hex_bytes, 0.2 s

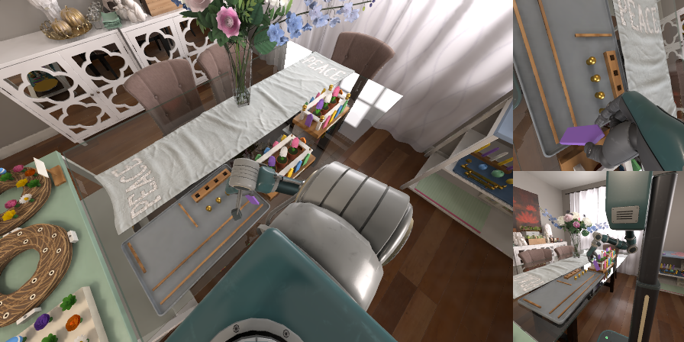R -41 611 250, 44 89 14, -88 40 24, 17, tips 16 24 125, 15 68 125, 7 45 63, -10 42 56, -22 41 51. Base. Head -46 60. Camera 754, 0 87 49, 100 0 0

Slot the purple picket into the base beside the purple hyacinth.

7297DF81384A73B983FAF800800800800800800800800800800800800800800800800800800800800
